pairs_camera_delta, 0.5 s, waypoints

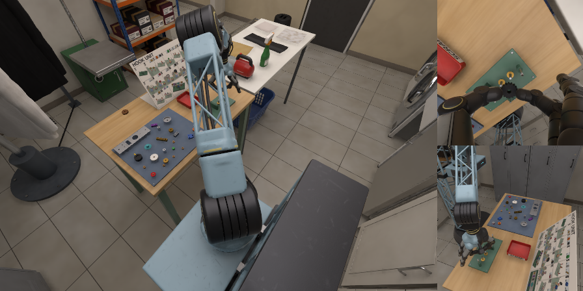R 22 -348 1199, 1 60 80, 99 -10 6, 23, tips 0 -26 158, 30 100 174, 0 20 160, -30 101 174. Base. Camera 863, 0 -59 -81

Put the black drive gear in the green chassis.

position x=+3 y=+23 z=+35 rotation rx=+0.6 ry=-0.2 rz=-0.1 grip=-15 thumb thumb_x=+0 thumb_y=+2 thumb_z=-1 index index_x=+0 index_y=+0 index_z=+0 middle middle_x=+0 middle_y=-5 middle_z=-2 ring ring_x=+0 ring_y=+0 ring_z=+0 | base forward=+0 left=+0 turn_left=+0.0
